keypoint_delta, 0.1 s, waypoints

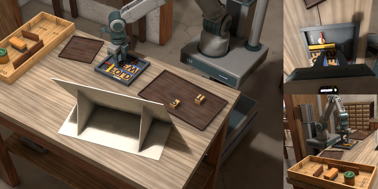R -119 1188 1381, 0 100 0, 57 0 82, 41. Camera 1224, -1 71 70, 100 2 0

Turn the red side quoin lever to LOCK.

R494481504500500499500500499
